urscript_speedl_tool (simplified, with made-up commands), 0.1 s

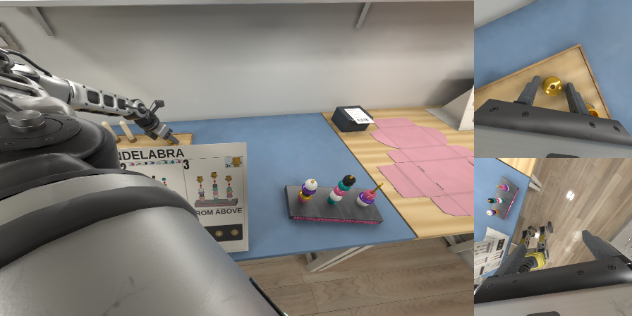R 437 -7 -76, 0 100 0, 72 0 -70, 110. L -287 492 560, 24 91 35, 82 0 -57, 52. Base. Head 44 48. Camera 516, 0 74 67, 100 0 0

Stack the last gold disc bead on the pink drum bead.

right: speedl(in_tool([0.000, 0.000, 0.000, 0.00, 0.00, 0.00]), a=5)
right: rq_move(0)
left: speedl(in_tool([-0.002, 0.000, 0.005, 0.00, 0.00, 0.00]), a=5)
left: rq_move(191)
set_base([0.000, 0.000, 0.00])
set_head([0.00, 0.00])
